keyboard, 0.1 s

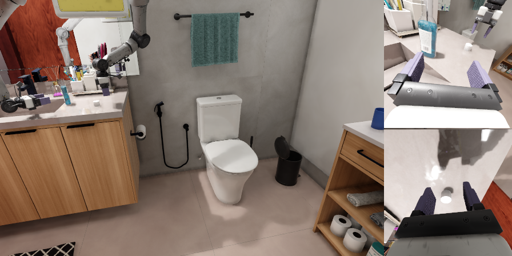R -560 371 1320, 0 100 0, 37 0 -93, 60. L -889 366 1215, 66 5 75, 75 0 -66, 94. Base. Camera 1385, -1 44 90, 100 3 0

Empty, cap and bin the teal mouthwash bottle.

B 3 13 -2.5
